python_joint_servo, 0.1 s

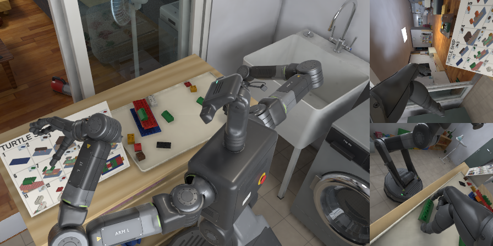R joints 56 104 -78 107 131 -71 -108, 226 -447 27, 0 0 -100, -10 99 0, 48, tips 15 4 124, 15 89 125, 6 43 74, -10 40 66, -21 39 59. L joints 98 63 -45 126 52 -110 1, 423 370 413, 37 69 -62, -92 36 -15, 96, tips 15 12 123, 21 -106 124, 4 -106 125, -13 -107 122, -28 -104 102. Torso joints 274. Base. Camera -268 670 1201, 40 -57 -72, -80 -60 4
right.servo_j([0.980, 1.823, -1.365, 1.872, 2.285, -1.240, -1.886])
right.gripper.move(0.048)
right.move_thumb(0.015, 0.004, 0.124)
right.move_index(0.015, 0.089, 0.125)
right.move_middle(0.006, 0.043, 0.074)
right.move_ring(-0.010, 0.040, 0.066)
right.move_little(-0.021, 0.039, 0.059)
left.servo_j([1.718, 1.099, -0.785, 2.194, 0.912, -1.919, 0.016])
left.gripper.move(0.096)
left.move_thumb(0.015, 0.012, 0.123)
left.move_index(0.021, -0.106, 0.124)
left.move_middle(0.004, -0.106, 0.125)
left.move_ring(-0.013, -0.107, 0.122)
left.move_little(-0.028, -0.104, 0.102)
torso.move(0.274)
base.move(0.000, 0.000, 0.000)

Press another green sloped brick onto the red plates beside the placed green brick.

right.gripper.move(0.039)
right.move_thumb(0.015, 0.009, 0.124)
right.move_index(0.015, 0.083, 0.125)
right.move_middle(0.006, 0.044, 0.073)
left.servo_j([1.717, 1.100, -0.785, 2.196, 0.912, -1.917, 0.017])
